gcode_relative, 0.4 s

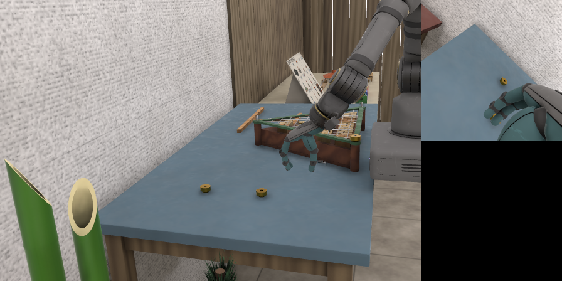R 326 323 127, -1 0 -100, 98 -22 -1, 41, tips 12 13 105, 20 66 106, 5 66 106. Base. Camera 161 1293 491, 35 -89 -28, -94 -34 -8

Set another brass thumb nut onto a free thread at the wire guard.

G91 G1 X71.5 Y-56.2 Z-36.7 A0.1 B-0.3 C-1.1 S40.8
